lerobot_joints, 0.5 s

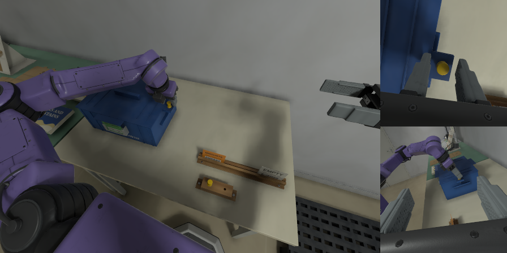R joints 155 36 9 100 78 -91 98, 493 -141 378, -3 100 -7, 99 2 -15, 94. L joints 112 72 74 119 53 93 27, 513 305 175, 37 5 -93, 13 -99 1, 38. Torso joints 686. Base. Head 25 52. Camera 119 32 615, 56 26 -79, 42 -91 0
{"right_j1.pos": 155.3, "right_j2.pos": 35.8, "right_j3.pos": 9.4, "right_j4.pos": 100.5, "right_j5.pos": 77.7, "right_j6.pos": -90.5, "right_j7.pos": 98.3, "right_grip.pos": 100, "left_j1.pos": 112.4, "left_j2.pos": 72.3, "left_j3.pos": 73.6, "left_j4.pos": 118.7, "left_j5.pos": 52.6, "left_j6.pos": 93.0, "left_j7.pos": 27.2, "left_grip.pos": 41, "t1.pos": 686.4, "forward.pos": 0.0, "left.pos": 0.0, "turn_left.pos": 0.0, "pan.pos": 24.6, "tilt.pos": 52.0}

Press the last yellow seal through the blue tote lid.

{"right_j1.pos": 155.3, "right_j2.pos": 35.9, "right_j3.pos": 9.4, "right_j4.pos": 100.4, "right_j5.pos": 77.7, "right_j6.pos": -90.6, "right_j7.pos": 98.3, "right_grip.pos": 100, "left_j1.pos": 116.4, "left_j2.pos": 68.4, "left_j3.pos": 75.6, "left_j4.pos": 126.5, "left_j5.pos": 52.1, "left_j6.pos": 101.4, "left_j7.pos": 36.8, "left_grip.pos": 41, "t1.pos": 686.2, "forward.pos": 0.0, "left.pos": 0.0, "turn_left.pos": 0.0, "pan.pos": 24.6, "tilt.pos": 52.0}
